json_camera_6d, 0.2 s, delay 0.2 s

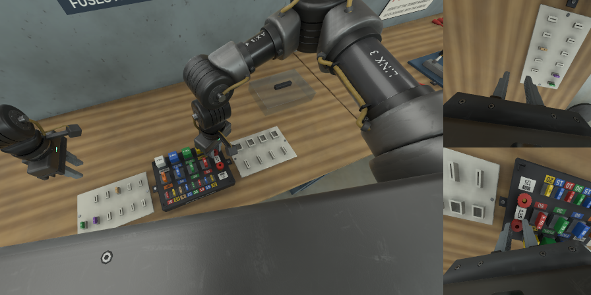R -24 12 594, 0 48 88, -65 67 -36, 23. L -426 63 519, 0 48 88, 35 82 -45, 32. Base. Camera 601, 0 -48 -88
{"right": {"position": [-0.024, 0.012, 0.594], "rotation": [0.759, 0.570, -0.315, -0.651, 0.665, -0.365], "gripper": 0.023}, "left": {"position": [-0.426, 0.063, 0.519], "rotation": [0.939, -0.302, 0.166, 0.345, 0.822, -0.452], "gripper": 0.032}, "base": [0.000, 0.000, 0.000]}

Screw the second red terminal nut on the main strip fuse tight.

{"right": {"position": [-0.024, 0.012, 0.594], "rotation": [0.759, 0.570, -0.315, -0.651, 0.665, -0.365], "gripper": 0.038}, "left": {"position": [-0.426, 0.063, 0.519], "rotation": [0.939, -0.302, 0.166, 0.345, 0.823, -0.452], "gripper": 0.032}, "base": [0.000, 0.000, 0.000]}
